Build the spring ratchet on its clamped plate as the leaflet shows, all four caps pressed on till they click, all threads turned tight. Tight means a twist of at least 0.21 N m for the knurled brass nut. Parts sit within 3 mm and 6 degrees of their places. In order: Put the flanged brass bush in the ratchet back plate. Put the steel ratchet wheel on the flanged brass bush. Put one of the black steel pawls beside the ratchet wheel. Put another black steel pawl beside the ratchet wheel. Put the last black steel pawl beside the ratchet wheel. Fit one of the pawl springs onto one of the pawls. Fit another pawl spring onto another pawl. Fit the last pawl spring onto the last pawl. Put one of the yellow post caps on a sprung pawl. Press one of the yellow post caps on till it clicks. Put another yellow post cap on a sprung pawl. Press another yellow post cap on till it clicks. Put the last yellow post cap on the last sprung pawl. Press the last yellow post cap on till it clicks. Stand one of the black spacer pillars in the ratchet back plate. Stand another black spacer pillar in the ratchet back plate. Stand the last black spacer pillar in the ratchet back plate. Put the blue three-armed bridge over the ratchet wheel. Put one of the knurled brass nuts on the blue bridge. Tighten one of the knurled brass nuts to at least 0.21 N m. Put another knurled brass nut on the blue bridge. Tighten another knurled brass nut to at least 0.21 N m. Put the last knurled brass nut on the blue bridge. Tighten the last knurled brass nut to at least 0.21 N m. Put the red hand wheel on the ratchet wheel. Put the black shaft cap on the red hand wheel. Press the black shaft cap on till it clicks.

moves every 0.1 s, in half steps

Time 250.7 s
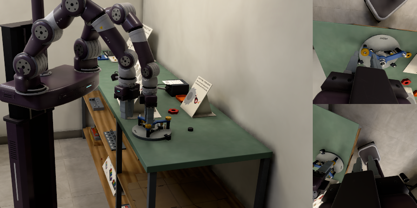C520 R476645605500600500436500423021e427539615 L497668654500600500476500597054e465554677

L524426541500442500500
L535458556500420500500
L541494564501408502500
L544514565501402502500
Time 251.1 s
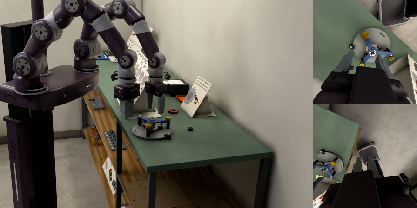C520 R476645605500600500436500423021e427539615 L505661665500600500427500568069e465549685

L544518565500402500500
L544516565500402500500
L543516568500402500500
L543516568502404499500
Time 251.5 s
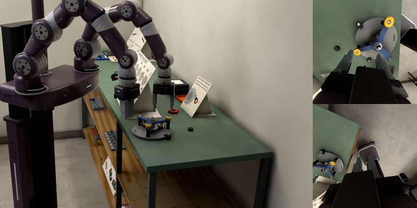C520 R476645605500600500436500423021e427539615 L514665678500600499400500506069e472552692

R498500505500496500523 L542516566502404499500
R503506532499476498500 L544516565500402500500
R507514564497450495500 L544516565500402500500
R511520598496428493500 L542516566502404499500
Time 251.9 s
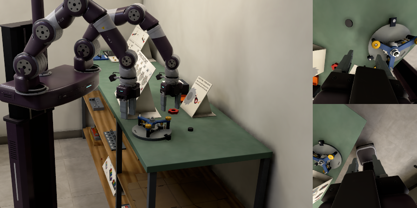C520 R478647614502600499456500410044e428539619 L523668692499600499420499441069e478556699

R515524619497414490500 L538516568501404497500
R516528628499406489500 L534516568499404498500
R515528630501404488500 L530516570500404500500
R518526631503404489500 L524516571500404500500
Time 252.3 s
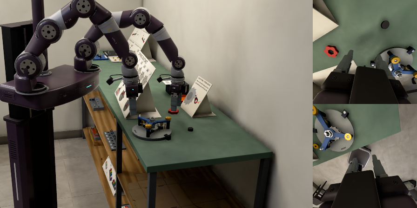C520 R481653641509600501520499402044e431542632 L530672706500600499476499403069e483561707

R516528632504404491500 L518516572502404499500
R516528632507404492500 L510516574502404499500
R514528633509404491500 L505514577502404499500
R514526633510404493500 L495514580500404500500
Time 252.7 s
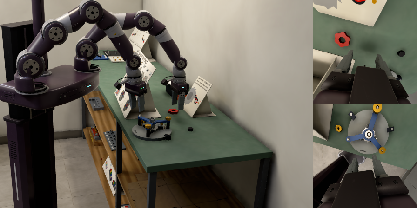C520 R485659668510599512578499437044e435549644 L533676722500600500544500410069e486566715

R511526632511404494500 L487514582500404500500
R510528633512406496500 L483514584501406497500
R510534630514408497500 L481516580502410499500
R509552615512416498500 L484524563500430500500
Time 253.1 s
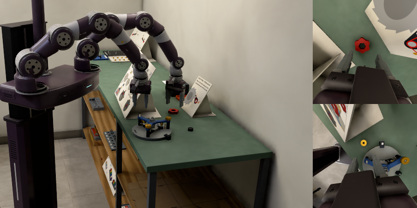C520 R487666695500597522600500498044e440562656 L529680739500600500590500456069e485568726

R506570592511432499500 L489528542500452500500
R501576554506460499500 L492526520502476499500
R499568519 L496518505502492499500
R497546499504498498500
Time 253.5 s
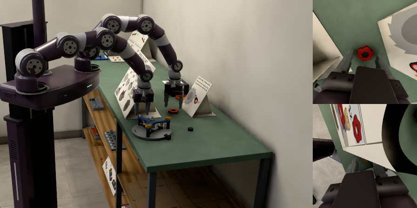C520 R488681705494597524597500523044e445580664 L529685742500600500596500470069e486572729

R498526496 L496500497
R499510498
hold
hold
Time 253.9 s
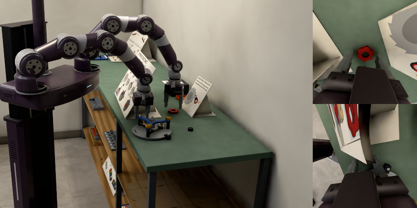C520 R488683705494597525597500523044e445582664 L528685742500600500595500470069e486573730

hold
hold
hold
L496496497
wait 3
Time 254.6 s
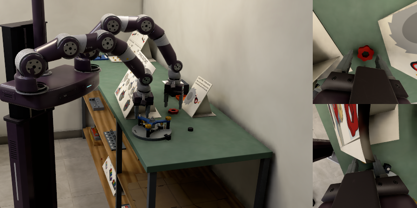C520 R488683705494597525597500523044e445582664 L528685742500600500595500470069e486572729

R497512499
R497526499
R496530500
R497520499500502500500
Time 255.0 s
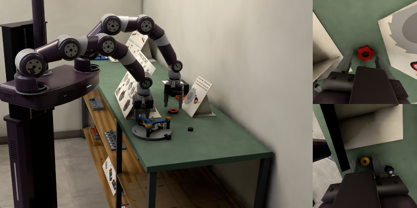C520 R488688705494597525597500523044e446586664 L528685742500600500595500470069e486572729

R497510499
R497502499500500500479
hold
hold
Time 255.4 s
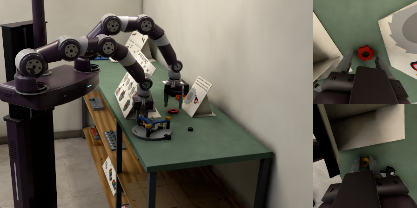C520 R488689705494597525597500523027e446587664 L528685742500600500595500470069e486572729

hold
R497492499
R498466496500500500494
R496434493500496500500
R496408475500476500500
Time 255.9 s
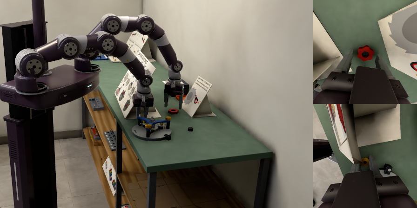C520 R488685705494597525597500523027e445582663 L528685742500600500595500470069e486572729

R493398452500452500500 L496496497
R492412430500432500500
R491438419499424503500
R492478434499438503500
